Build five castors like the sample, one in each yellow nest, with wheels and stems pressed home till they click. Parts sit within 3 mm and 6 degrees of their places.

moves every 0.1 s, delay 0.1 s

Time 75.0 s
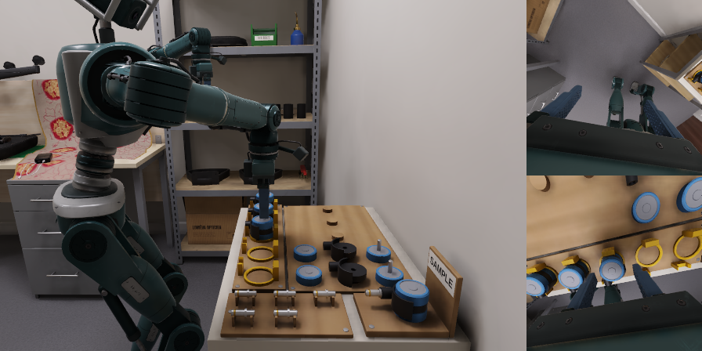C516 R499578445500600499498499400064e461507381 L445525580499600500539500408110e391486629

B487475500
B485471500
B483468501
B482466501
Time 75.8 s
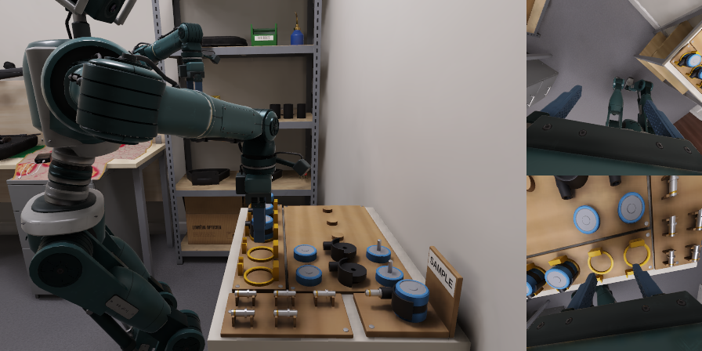C516 R496578416500600499498499400064e458507355 L442525551499600500539500408110e389486602

B484470500
B486474500
B489479500
B492484501
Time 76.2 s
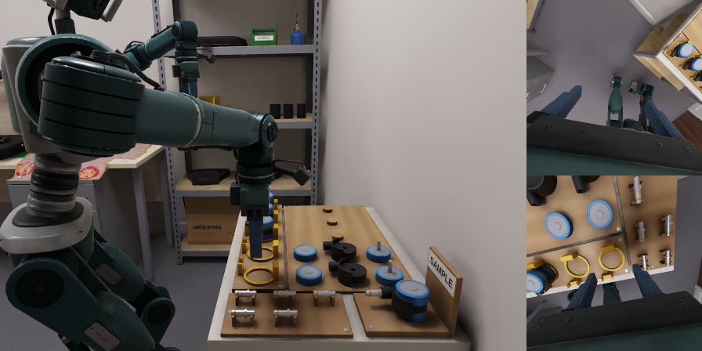C516 R495578402500600499498499400064e457507340 L441525537499600500539501408110e387486588

B495489500
hold
hold
hold
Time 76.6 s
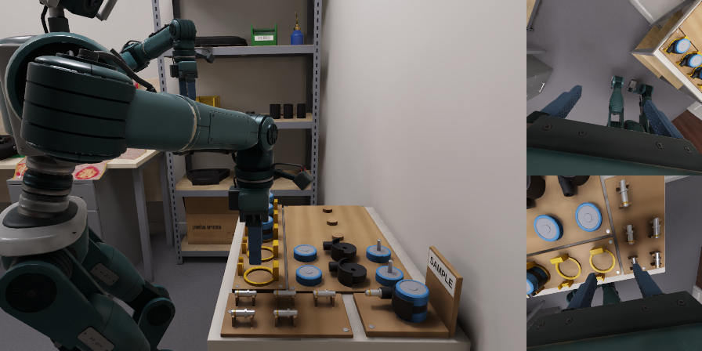C516 R495578397500600499498499400064e457507334 L441525532499600500539501408110e387486582

hold
hold
hold
hold
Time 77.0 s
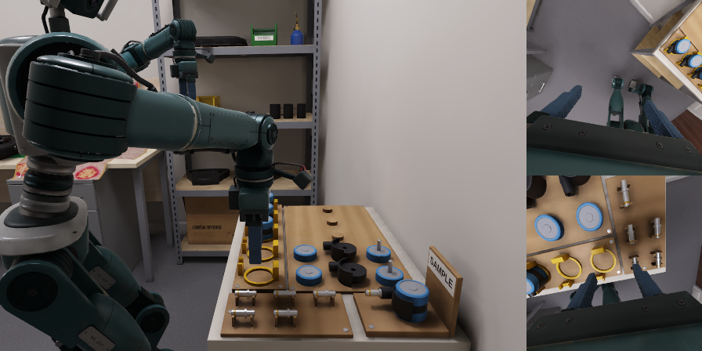C516 R495578398500600499498499400064e457507334 L441525533499600500539500408110e387486582

R504496500
R510493501
R524496502
R537501503
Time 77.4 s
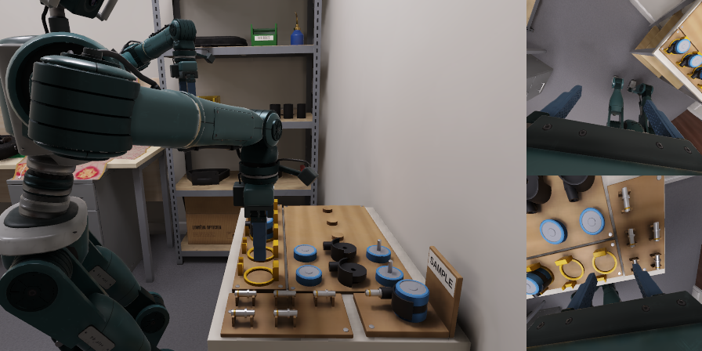C516 R498576398500600499498499400064e458507335 L441525533499600500539500408110e387486582

R545504503
R549506503
R550507504500500499500
R551507504
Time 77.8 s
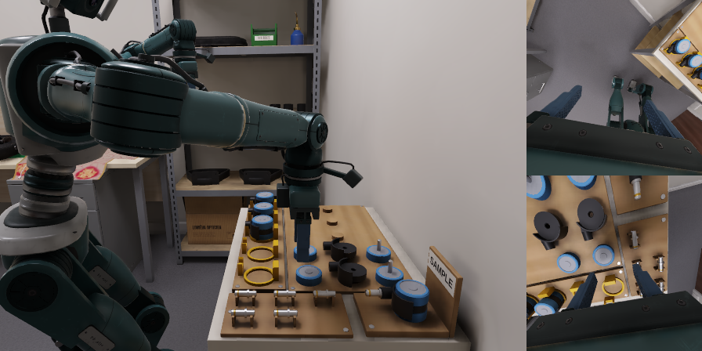C516 R521579399499600499498499400064e471509344 L441525533499600500539500408110e387486582

R551506503
R551506503e524502529
R549507503e526502534
R547506503499500498500
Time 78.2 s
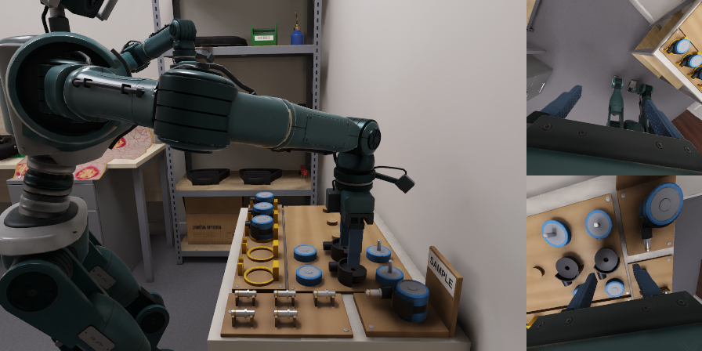C516 R542581400499600500498500400064e482510357 L441525533499600500539500408110e387486582

R541505503
R533504502
R522503501
R513502501
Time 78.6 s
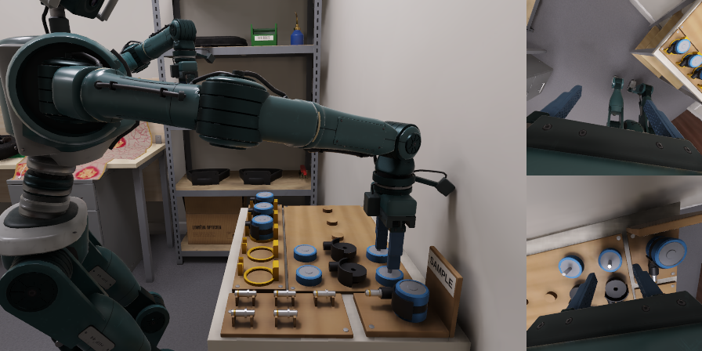C516 R556583401500600499498499400064e489512367 L441525533499600500539500408110e387486582

R506501500
hold
hold
hold
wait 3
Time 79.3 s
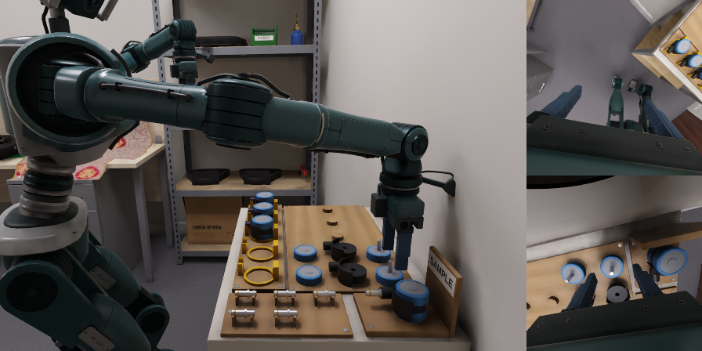C516 R558583401500600499498499400064e490513371 L441525533499600500539500408110e387486582

R501499501
hold
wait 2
R499505503
R498510505
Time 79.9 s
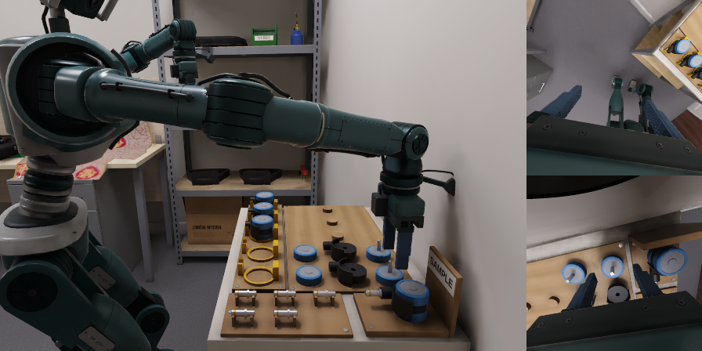C516 R558583401501600499498499400064e490513371 L441525533499600500539500408110e387486582

R498517504
R499521501501500500500
R500518499
R501511500500500500479
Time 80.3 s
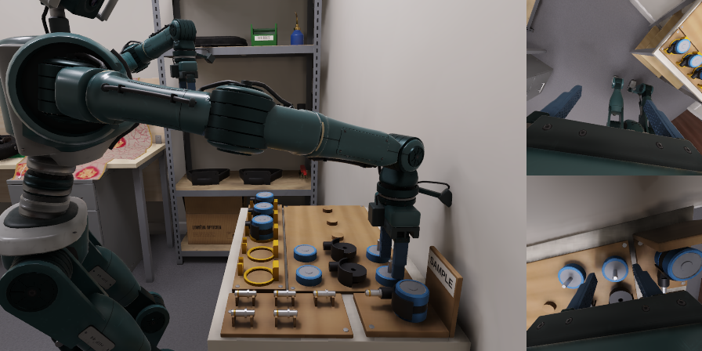C516 R558590403500600500498500400064e491516372 L441525533499600500539500408110e387486582

R500506501
hold
hold
hold
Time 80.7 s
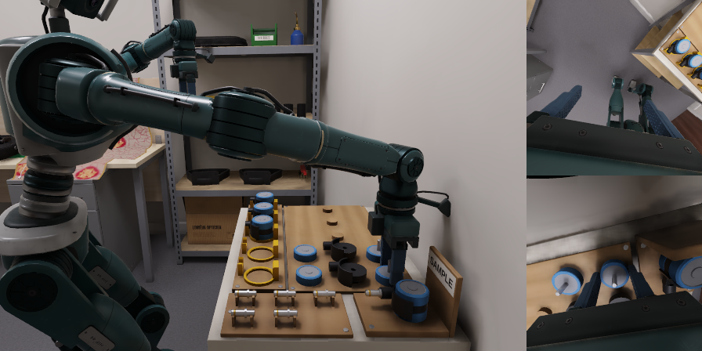C516 R558593403500600500498500400049e491518374 L441525533499600500539500408110e387486582

R500494499
R498486499500500500493
R487477501500500500504
R474474501
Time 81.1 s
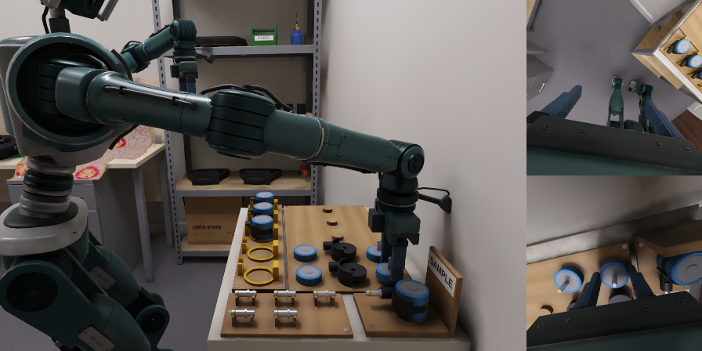C516 R557590402500600500498500400048e490516372 L441525533499600500539500408110e387486582

R461482500
R451494500
R446500501
R446501501
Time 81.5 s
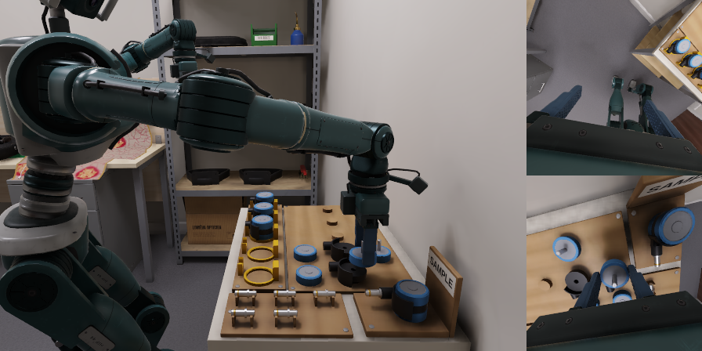C516 R542583403501600499498499400048e483511358 L441525533499600500539500408110e387486582

R445501500
R446501500
R447501500500500502500
R449501500
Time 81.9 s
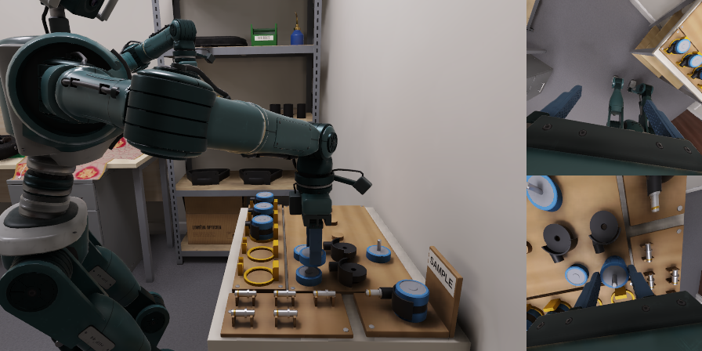C516 R516583404502600499498499400048e470510344 L441525533499600500539500408110e387486582

R456501500
R465501500
R476501500
R485500500
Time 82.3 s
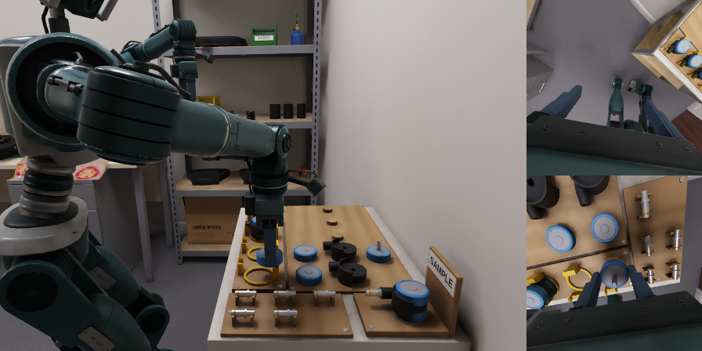C516 R500583404501600499498499400048e465510340 L441525533499600500539500408110e387486582

R494500500
R498500500
hold
hold
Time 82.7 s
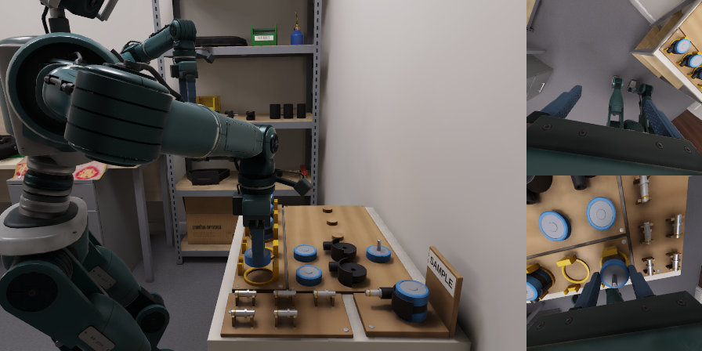C516 R496583404500600499498499400048e464510339 L441525533499600500539500408110e387486582

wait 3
R501506500
R501513501
R501517501
R501517500e505501504
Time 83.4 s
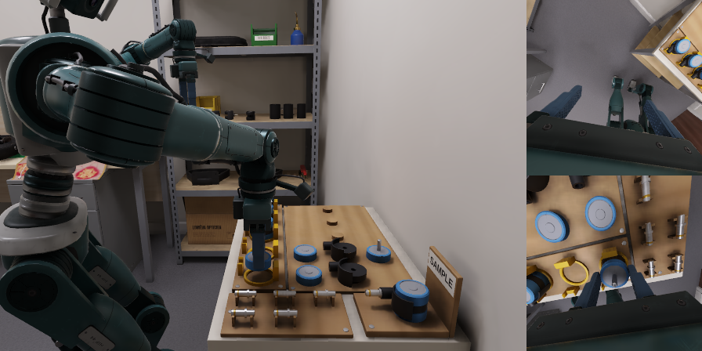C516 R496586404500600499498499400048e464510339 L441525533499600500539500408110e387486582

R501514499e504499503
R502510500
hold
R500502500
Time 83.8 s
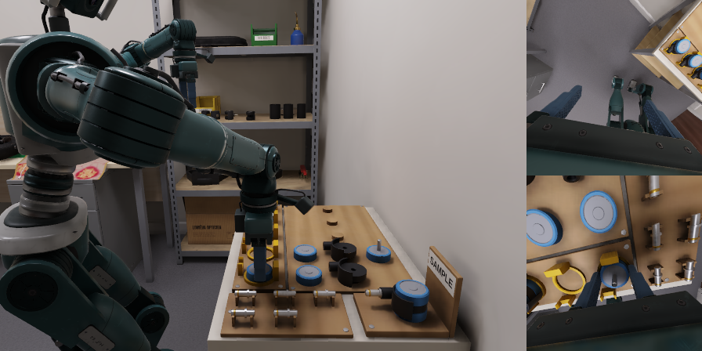C516 R497592405500600499498499400048e466511341 L441525533499600500539500408110e387486582

hold
hold
R500502500500500500510
R500502500500500500507
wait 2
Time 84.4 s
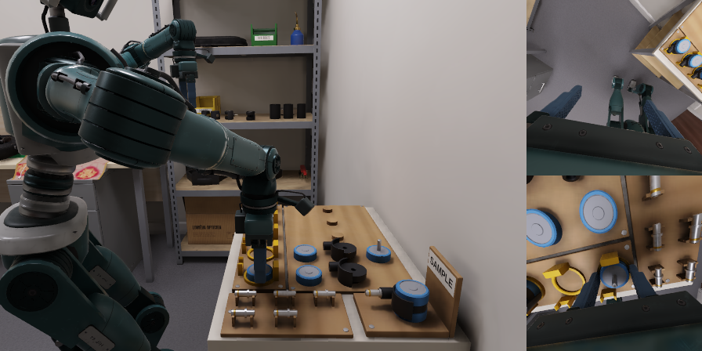C516 R497593405500600499498499400055e467511341 L441525533499600500539500408110e387486582

R501496500500500500508
R502489500
R513484500
R531484501
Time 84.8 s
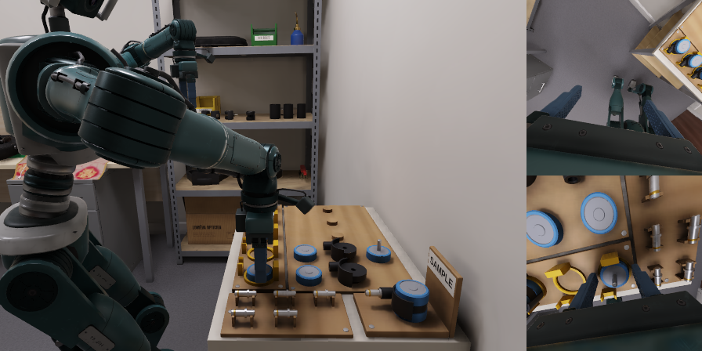C516 R497591404500600499498499400063e466510340 L441525533499600500540500408110e387486582

R545488501
R553494501501499500500
R555499501
R555500501500499499500
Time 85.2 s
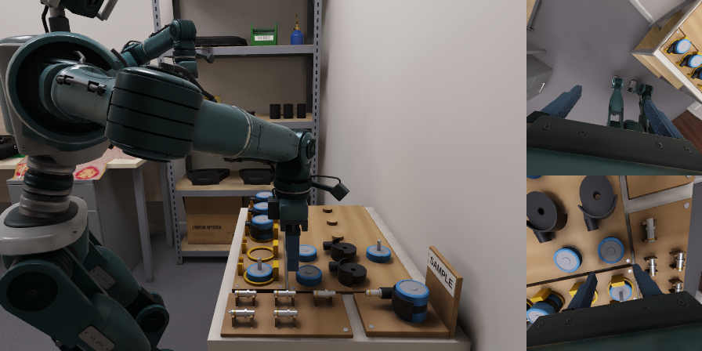C516 R515586404500600500499500400063e472510345 L441525533499600500539500408110e387486582

R552500501
R544500500e519499524
R532500500e514499519
R522499500500499499500
